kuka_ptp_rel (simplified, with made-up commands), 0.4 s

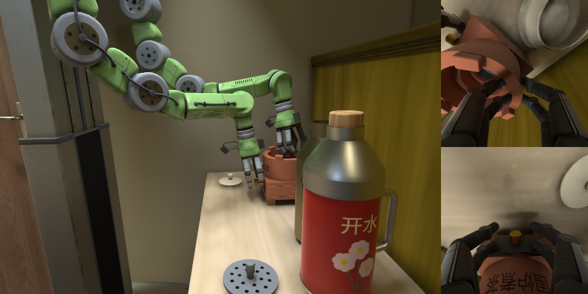R joints -39 -1 38 49 147 94 96, 452 76 65, 16 2 -99, -9 100 0, 51, tips 19 -33 147, 18 33 147, -18 38 146, -18 -40 147. L joints -2 10 26 63 158 103 16, 595 133 139, 21 -19 -96, 69 72 1, 8, tips 18 14 145, 18 -11 146, -18 -10 146, -18 15 146. Torso joints 806. Base. Camera 423 -766 389, -9 97 -24, 100 9 -4

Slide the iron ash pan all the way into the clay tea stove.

R: PTP_REL {A1 -1.35, A2 -5.64, A3 2.80, A4 4.48, A5 -0.87, A6 2.08, A7 0.43}
R: GRIP(44.8)
R: SET_thumb({thumb_x 0.0, thumb_y -1.2, thumb_z 0.9})
R: SET_index({index_x 0.0, index_y 3.0, index_z 1.3})
R: SET_middle({middle_x 0.0, middle_y -0.2, middle_z 1.3})
R: SET_ring({ring_x 0.0, ring_y 0.9, ring_z 1.2})
L: PTP_REL {A1 0.22, A2 -0.25, A3 0.92, A4 0.77, A5 -0.23, A6 1.28, A7 -0.52}
L: GRIP(0.0)
L: SET_thumb({thumb_x -0.1, thumb_y 31.9, thumb_z 18.1})
L: SET_index({index_x 0.0, index_y -41.1, index_z 30.0})
L: SET_middle({middle_x -1.0, middle_y -40.1, middle_z 28.0})
L: SET_ring({ring_x 0.0, ring_y 43.6, ring_z 31.4})
